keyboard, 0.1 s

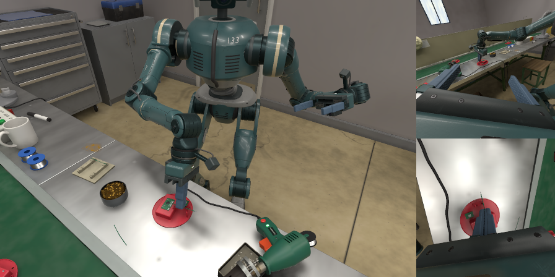R -73 515 410, -9 91 -40, -33 -41 -85, 0. L 325 379 670, -91 7 -40, -35 40 85, 110. Base. Camera 1310, 0 59 80, 100 0 0

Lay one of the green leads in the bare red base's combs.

R> f3
